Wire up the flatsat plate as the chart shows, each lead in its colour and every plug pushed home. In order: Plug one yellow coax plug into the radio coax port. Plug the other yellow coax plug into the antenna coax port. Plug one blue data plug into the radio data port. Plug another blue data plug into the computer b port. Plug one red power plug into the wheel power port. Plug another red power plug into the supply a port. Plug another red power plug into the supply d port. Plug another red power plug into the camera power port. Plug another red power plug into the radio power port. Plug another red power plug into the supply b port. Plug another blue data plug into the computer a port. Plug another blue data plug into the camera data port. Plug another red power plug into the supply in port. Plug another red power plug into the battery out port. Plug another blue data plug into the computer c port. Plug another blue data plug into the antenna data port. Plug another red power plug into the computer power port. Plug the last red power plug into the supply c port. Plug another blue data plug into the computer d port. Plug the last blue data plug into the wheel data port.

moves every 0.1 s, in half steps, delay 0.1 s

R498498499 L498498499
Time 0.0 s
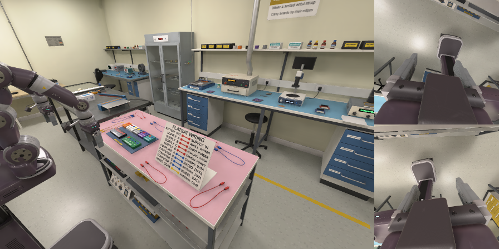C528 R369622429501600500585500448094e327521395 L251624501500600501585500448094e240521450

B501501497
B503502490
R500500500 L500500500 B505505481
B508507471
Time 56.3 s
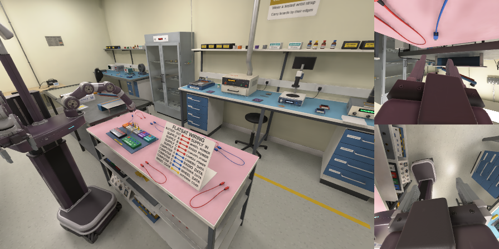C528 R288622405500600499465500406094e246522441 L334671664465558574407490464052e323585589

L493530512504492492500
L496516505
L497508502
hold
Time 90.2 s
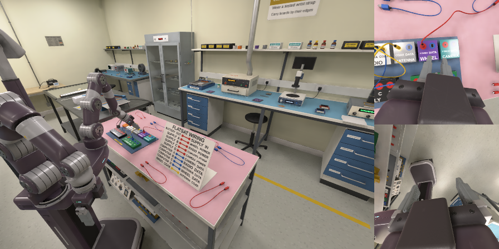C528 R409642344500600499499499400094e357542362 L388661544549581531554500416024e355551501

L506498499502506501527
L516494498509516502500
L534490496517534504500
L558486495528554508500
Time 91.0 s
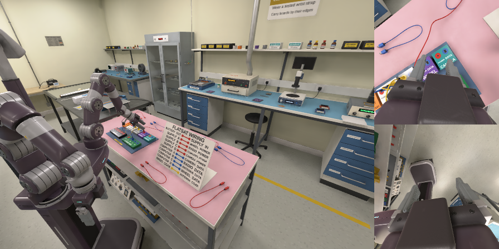C528 R409643344500600499499499400094e357542362 L404658543558578526505528404051e361551500

L586494492546576506500
L586494492548576503500
L585496493548574501500
L584496491549572499500
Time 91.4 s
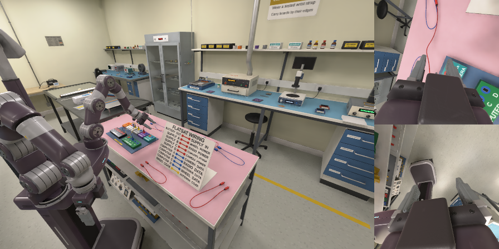C528 R409643344500600499499499400094e357542362 L423657542566574516454556431051e368555502

L584496491551570497500
L585496493552568496500
L585496493554568494500
L585496493555566491500
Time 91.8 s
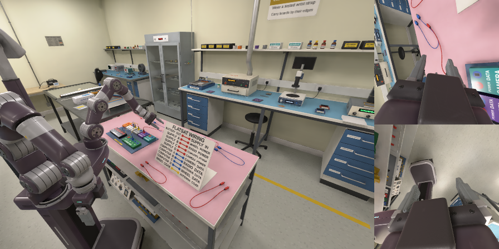C528 R409643344500600499499499400094e357542362 L441656540572569507432572486051e377560504

L585496493557564491500
L585496493557564489500
L581500494557562487500
L577510495557560487500
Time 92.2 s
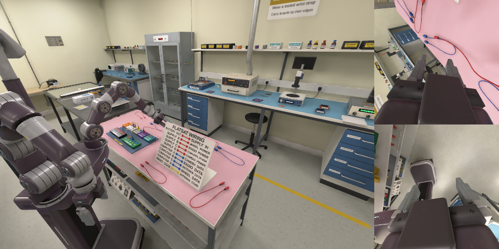C528 R409643344500600499499499400094e357542362 L460656539577564498444568547051e386567506

L572524494557558487500
L566536493557556487500
L562546494555554487500
L560552494554554485500
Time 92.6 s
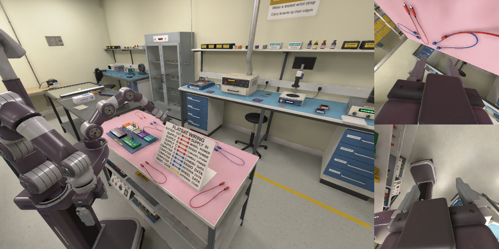C528 R409643344500600499499499400094e357542362 L476661538579561490479542588051e395579508

L556554495552548484500
L550554495544538486500
L538548495530526489500
L522538497515512494500
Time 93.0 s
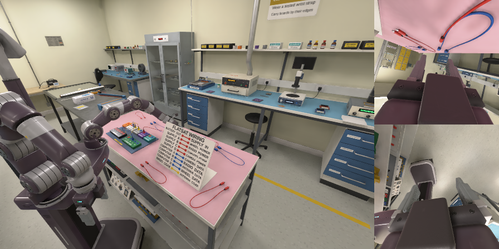C528 R409643344500600499499499400094e357542362 L489673537579558483515508599051e403596511

L512524497505504497500
L503512497
L500504498
L498500499500498500500
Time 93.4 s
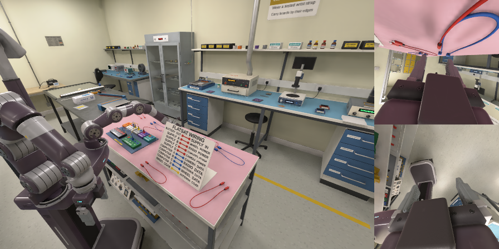C528 R409643344500600499499499400094e357542362 L493679536580557482522500598051e405603511

hold
hold
hold
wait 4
L508506498500496500473
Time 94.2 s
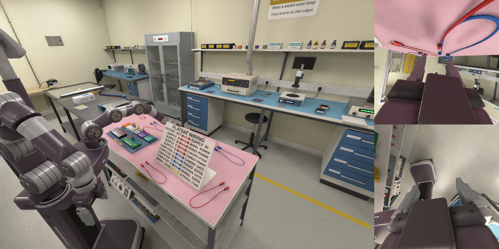C528 R409643344500600499499499400094e357542362 L493679536580557482521500598051e405604511

L518518498502492500500
L526530496502490500500
L526536496500490500500
L518532496
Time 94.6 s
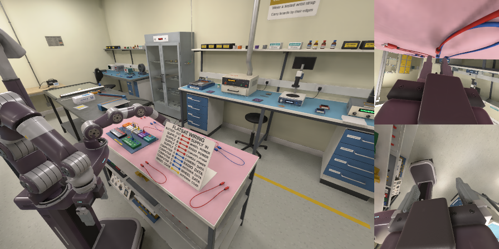C528 R409643344500600499499499400094e357542362 L497685536581558487516500599024e407608510

L508526498501496498500
L502516500501498498500
L500508498
L498504499
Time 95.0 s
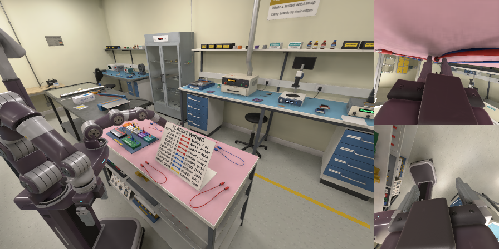C528 R409643344500600499499499400094e357542362 L499690536581557489514500599024e409614509

hold
hold
hold
L498500499
L495498497500500502476
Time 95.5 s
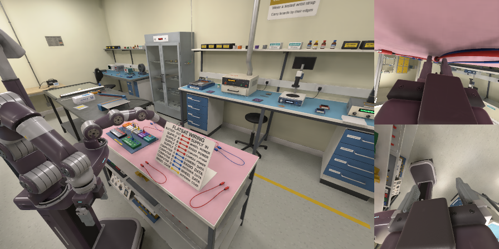C528 R409643344500600500499500400094e357542362 L499690536582557489514499599024e409615509

L495496497
hold
hold
hold
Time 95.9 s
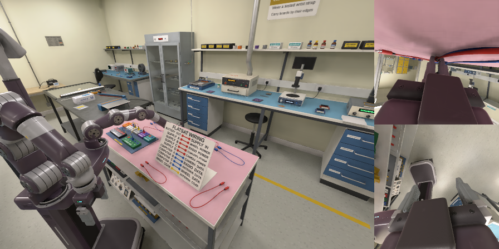C528 R409643344500600499499499400094e357542362 L499689536581557489514499599011e409613509

L498486499
L498472499498500500500
L492452500496498501500
L482434502491494504500
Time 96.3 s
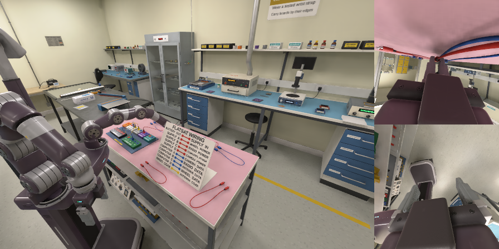C528 R409643344500600499499499400094e357542362 L498686536581557489514500599011e408611509

L459428507479484509500
L437430512468474513500
L420434516458466516500
L408436517455460517500
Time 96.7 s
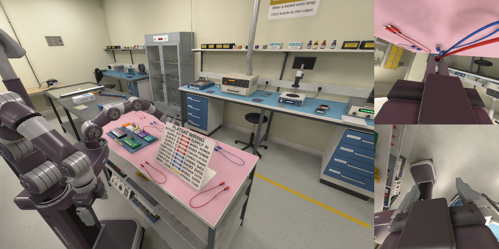C528 R409643344500600499499499400094e357542362 L489672538579561490498518598011e404595509

L404436518455456517500
L404438520456456514500
L402450521456454512500
L398464521456452512500
